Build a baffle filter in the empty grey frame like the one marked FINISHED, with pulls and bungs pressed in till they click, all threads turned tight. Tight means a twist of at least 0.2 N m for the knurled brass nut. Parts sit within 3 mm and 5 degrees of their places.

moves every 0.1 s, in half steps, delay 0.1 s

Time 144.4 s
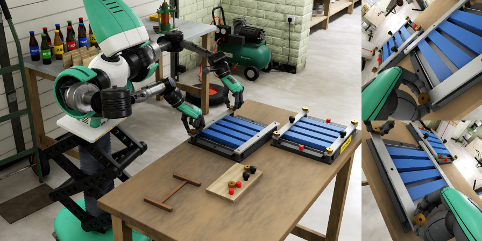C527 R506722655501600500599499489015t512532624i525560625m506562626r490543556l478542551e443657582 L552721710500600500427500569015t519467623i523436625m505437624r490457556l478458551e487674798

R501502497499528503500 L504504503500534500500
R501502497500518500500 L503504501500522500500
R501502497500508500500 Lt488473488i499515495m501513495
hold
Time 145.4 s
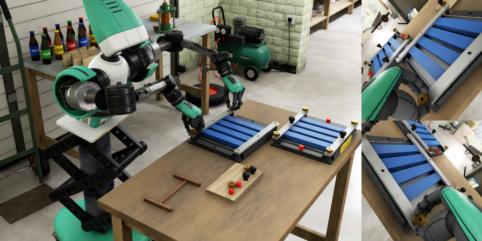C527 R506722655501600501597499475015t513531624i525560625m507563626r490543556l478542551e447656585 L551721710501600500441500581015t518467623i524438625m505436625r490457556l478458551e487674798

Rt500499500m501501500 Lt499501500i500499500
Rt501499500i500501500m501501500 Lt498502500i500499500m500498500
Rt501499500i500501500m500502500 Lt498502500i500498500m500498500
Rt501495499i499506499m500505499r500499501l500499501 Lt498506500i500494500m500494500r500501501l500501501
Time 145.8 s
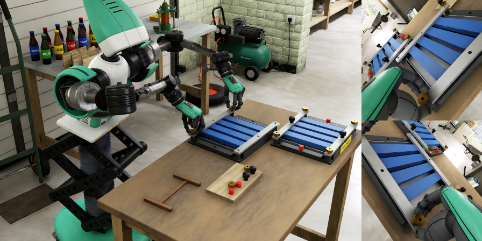C527 R507722655501600500597500474020t512529624i526562626m508565626r490543556l478542551e447656585 L552721710501600500441500581019t520470624i525437625m505435625r490457556l478458551e487674798

Rt502492500i499510499m499507499r500499502l500500503 Lt497508500i499491500r500501502
Rt502494500i499510499r500498506l500499504 Li499491501m501496500r500501505l501502505
Rt501498500i499505500r500499504l501498506 Lt498503501i498497501m501499500r500501504l501501504
Rt501500500i499500500r500498504l501498503 Lr500501506l501501506
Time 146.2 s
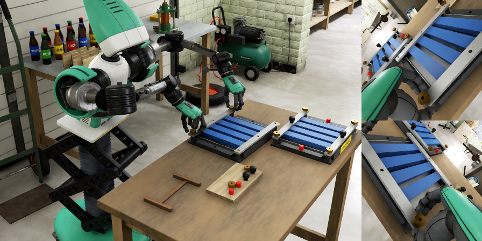C527 R507722655500600500597500474035t514522624i525572625m507571625r490541559l478542554e447656585 L552722711500600500442500581034t517477624i525428625m506429625r490458558l478459553e487674798

Rr500498503l500500502 Lt499500500r500501505
Rm500499500r500499503l500500502 L500500500501500502500i500501500r500501504l500501503
hold
Rr500501502 Lr500500501l500500501
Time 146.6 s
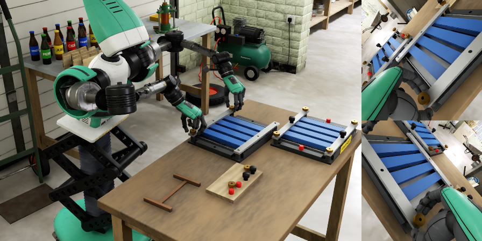C527 R507722655500600500597500474035t515522624i524572625m507572625r490539564l478540558e447656585 L552722711500600500442500581035t516478624i523428626m506429625r490460565l479461558e488674797

hold
R498498501l501499501 L498496501
R498490501r500500501 L498488501
R499476498t500502500m500498500 L499474498t500498500i500503500m500503500
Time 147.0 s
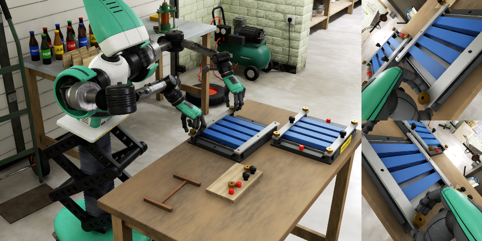C527 R506722655500600500597500474035t515522624i524572625m507571625r490540566l479539560e447656585 L552721711500600501442499581034t515478624i524428626m506429625r490460566l479461559e488674797

R498454492t500503500i500497500m500497500 L497450490t500497499i500503499m500502499
R497438481500502500500 L492434477500502500500t501486497i499507498m500507498r500500498l500500498
R491442453500504500500t500499500i500501500m499500500 L483444446500504500500t500501500i500501500m500501500r500500501l501500500
R484458422500506500500t500508499i499498500m500496499r500501499l500500499e433488458 L474464416500504500500t500492499i500505500m500505499r500500499l500500499
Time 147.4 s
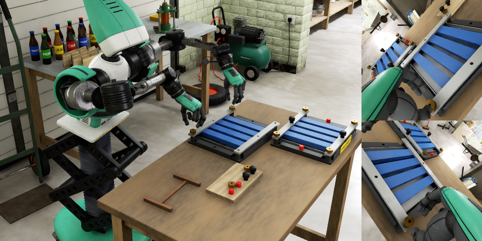C527 R506711652500600500596500473030t515524624i524569625m507568625r490540566l479539560e443653584 L551710707500600500442500582021t516470623i523434624m506434624r490460565l478461558e489672796

R481478404500506500500t500500501i500499500m500500501r500501500e419500450 L468482400500504500500t499505502i501498501m500498501r500500501l500500501
R477494399500506500500t500506499i500498500m500497499e416514451 L466492396500504500500
R472500399501506502500t500498501i500500501m500502501e411524454 L467500398500504500500e552466439
R469498401500506500500t500498500m500501500e407524461 L469500397e546460433
